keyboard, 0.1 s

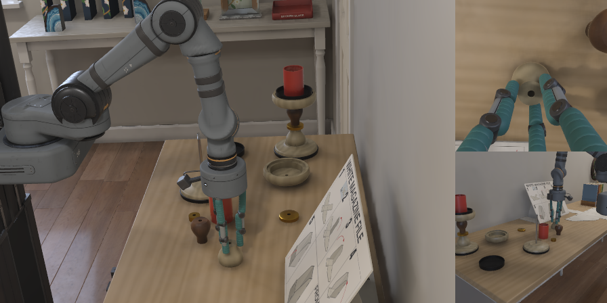R -61 879 1374, 0 100 0, -64 0 77, 32. Base. Camera 931, -3 43 90, 100 7 0

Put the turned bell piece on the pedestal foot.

> a1 r15 w3 x10
